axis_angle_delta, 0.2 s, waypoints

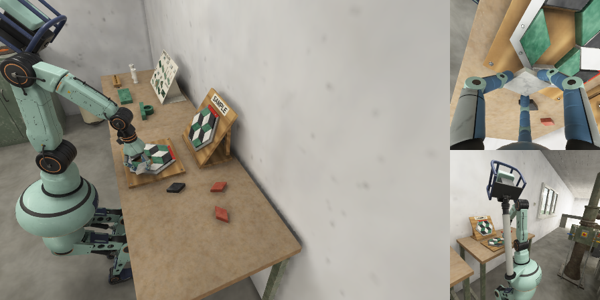R 290 -116 81, 12 -7 -99, 99 12 12, 48, tips 0 -31 146, 29 15 147, -29 16 147. Base. Camera 283 -1029 871, 33 70 -63, 92 -40 3

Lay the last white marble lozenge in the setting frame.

position: 0.6 9.3 -0.6; rotation: 0.17 0.13 -0.98 35.2; gripper: 3.4; thumb: 0.0 1.0 -0.3; index: -1.6 -0.5 -0.5; middle: 1.5 -0.9 -0.6
base: 0.0 0.0 0.0
